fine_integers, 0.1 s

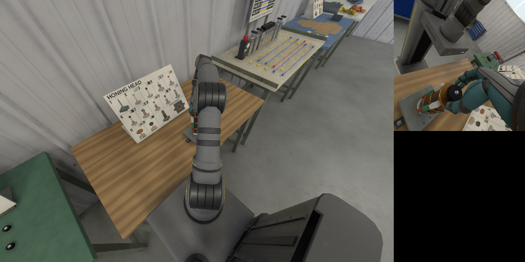R 362 -267 205, 1 0 -100, -34 94 0, 43, tips 13 11 104, 20 66 105, 6 67 106. Base. Camera -8 104 721, 42 -43 -80, -72 -70 0
36156,-26688,20487,-5358,30878,52,4273,1259,1140,10444,2032,6641,10541,571,6704,10552,0,0,0

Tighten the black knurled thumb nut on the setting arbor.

36087,-26711,20500,-5581,30909,-28,4323,1268,1065,10444,2033,6703,10541,573,6702,10553,-11,3,1
